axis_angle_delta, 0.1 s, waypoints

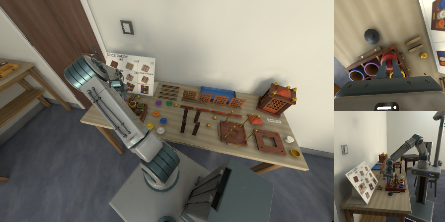R 586 -234 77, 0 0 -100, 0 -100 0, 16. Base. Head -55 52. Camera -34 89 743, 36 -50 -79, -82 -58 0

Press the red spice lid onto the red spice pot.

position: -0.1 -0.1 0.7; rotation: -0.27 0.94 -0.22 0.2; gripper: 0.0
base: 0.0 0.0 0.0
head: 0.6 0.0
